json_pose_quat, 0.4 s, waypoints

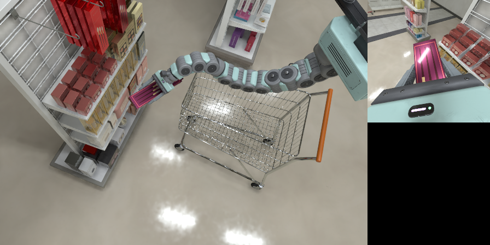R 303 781 1241, -9 78 -62, 88 35 32, 73. Base. Camera -389 895 2433, 38 -19 -91, -29 -95 8
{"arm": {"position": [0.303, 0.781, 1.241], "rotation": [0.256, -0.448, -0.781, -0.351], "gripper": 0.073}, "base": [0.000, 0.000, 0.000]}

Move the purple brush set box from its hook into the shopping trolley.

{"arm": {"position": [0.360, 0.686, 1.135], "rotation": [0.251, -0.539, -0.723, -0.352], "gripper": 0.068}}
